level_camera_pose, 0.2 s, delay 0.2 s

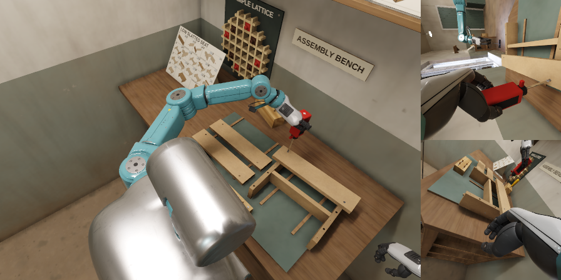R 530 817 187, 1 100 0, -28 0 96, 17, tips 15 31 124, 24 63 126, 6 62 125. L 338 661 644, 66 66 36, -47 -1 88, 36, tips 14 -21 124, 23 -72 126, 6 -71 125. Base. Camera 959, 0 77 64, 100 0 0
R633704297501600500472500596017t500500500i500500500m500500500 L584665411566566536453499588036t500500500i500500500m500500500 B500500500

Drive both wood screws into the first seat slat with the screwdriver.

R633704297500600500472500596017 L584669411565567535454498589020t506464487i499520494m500518493
